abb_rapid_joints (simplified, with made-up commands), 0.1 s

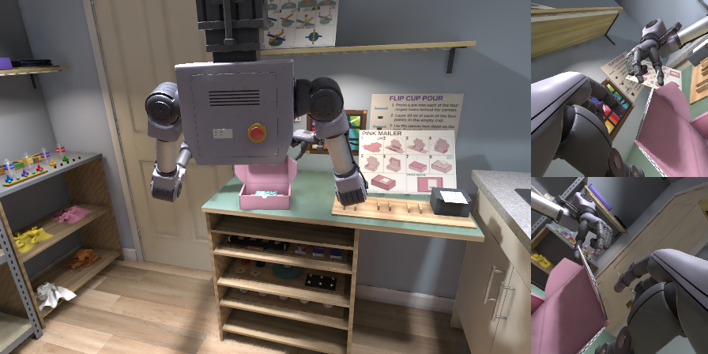R joints 12 18 96 -95 70 108, 498 -114 1041, 33 54 -78, 24 75 62, 46, tips 15 5 124, 24 87 126, 5 43 74, -11 40 66, -27 37 60. L joints 15 16 94 -96 75 107, 501 106 1046, 29 -54 -79, -19 77 -60, 45, tips 15 -5 125, 24 -87 126, 5 -43 74, -11 -40 66, -27 -38 59. Torso joints 741. Base. Camera -882 -158 1448, 93 11 -36, 10 -99 -4
T_ROB_R: MoveAbsJ [12.1,17.6,95.8,-94.8,70.2,108.1], v10, fine, tool0;
T_ROB_R: g_MoveTo 45.5;
T_ROB_R: Set_thumb [14.6,4.7,124.2];
T_ROB_R: Set_index [24.2,87.3,125.7];
T_ROB_R: Set_middle [5.0,43.2,74.1];
T_ROB_R: Set_ring [-11.3,40.0,65.9];
T_ROB_R: Set_little [-27.0,37.3,59.9];
T_ROB_L: MoveAbsJ [15.0,16.1,93.7,-96.0,74.9,107.3], v10, fine, tool0;
T_ROB_L: g_MoveTo 45.2;
T_ROB_L: Set_thumb [14.7,-5.2,124.6];
T_ROB_L: Set_index [24.2,-87.4,125.9];
T_ROB_L: Set_middle [5.0,-43.4,74.1];
T_ROB_L: Set_ring [-11.3,-39.8,65.8];
T_ROB_L: Set_little [-27.1,-37.7,59.2];
Set_torso [740.9];
Set_base [0.0,0.0,0.0];

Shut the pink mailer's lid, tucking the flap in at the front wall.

T_ROB_R: MoveAbsJ [11.9,17.2,94.3,-93.4,71.2,105.7], v60, fine, tool0;
T_ROB_R: Set_thumb [14.9,4.5,124.2];
T_ROB_R: Set_index [24.2,86.8,125.7];
T_ROB_R: Set_middle [5.0,43.1,74.1];
T_ROB_R: Set_ring [-11.3,40.0,66.0];
T_ROB_L: MoveAbsJ [15.2,15.3,92.5,-95.8,76.2,105.6], v50, fine, tool0;
T_ROB_L: g_MoveTo 45.1;
T_ROB_L: Set_thumb [14.9,-5.3,124.6];
T_ROB_L: Set_index [24.3,-87.3,125.9];
T_ROB_L: Set_middle [5.0,-43.2,73.3];
T_ROB_L: Set_ring [-11.5,-39.8,65.4];
T_ROB_L: Set_little [-27.1,-37.7,59.3];
